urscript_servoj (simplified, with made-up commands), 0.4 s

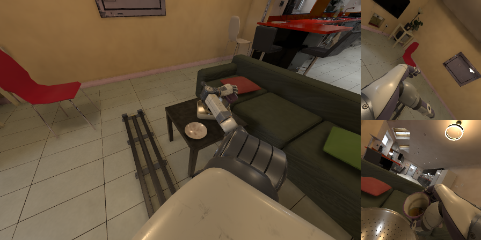R joints 2 48 29 74 -38 -87 90, 287 -859 689, -19 -66 -73, -47 -59 65, 70, tips 15 5 125, 21 89 126, 4 90 125, -13 85 122, -27 86 109. L joints 79 21 -27 117 43 -88 123, 541 34 1148, 39 -91 -11, -91 -40 10, 96, tips 15 12 123, 21 -106 124, 4 -106 125, -13 -107 122, -28 -104 102. Torso joints 433. Base. Camera 100 -65 1149, 44 -57 -69, -79 -61 0
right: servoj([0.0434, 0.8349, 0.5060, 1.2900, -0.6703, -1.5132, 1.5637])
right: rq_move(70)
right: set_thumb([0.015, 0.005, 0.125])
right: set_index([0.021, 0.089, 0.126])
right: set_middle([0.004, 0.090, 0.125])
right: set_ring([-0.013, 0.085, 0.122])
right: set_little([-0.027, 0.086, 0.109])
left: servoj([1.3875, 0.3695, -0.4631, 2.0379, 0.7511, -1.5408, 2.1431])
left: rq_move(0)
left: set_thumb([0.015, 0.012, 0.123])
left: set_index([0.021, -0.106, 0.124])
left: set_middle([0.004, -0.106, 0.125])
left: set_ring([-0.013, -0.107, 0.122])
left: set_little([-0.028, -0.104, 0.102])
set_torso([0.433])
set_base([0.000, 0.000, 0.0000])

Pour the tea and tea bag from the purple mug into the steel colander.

right: servoj([0.0487, 0.8711, 0.3947, 1.2193, -0.7101, -1.4885, 1.4624])
right: rq_move(109)
right: set_thumb([0.015, 0.041, 0.120])
right: set_index([0.020, 0.069, 0.124])
right: set_middle([0.004, 0.078, 0.124])
right: set_ring([-0.012, 0.081, 0.122])
left: servoj([1.3871, 0.3705, -0.4622, 2.0389, 0.7520, -1.5411, 2.1431])
set_base([0.000, 0.000, -0.0001])
